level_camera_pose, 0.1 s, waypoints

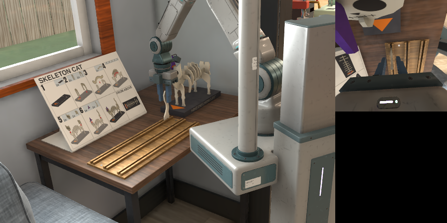R -49 566 1475, 0 100 -1, 79 -1 -61, 28. Base. Camera 1430, -3 39 92, 100 7 0
R488642619500600499579499439028 B500500500

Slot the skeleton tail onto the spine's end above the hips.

R488641618500600499580499440000 B501500500
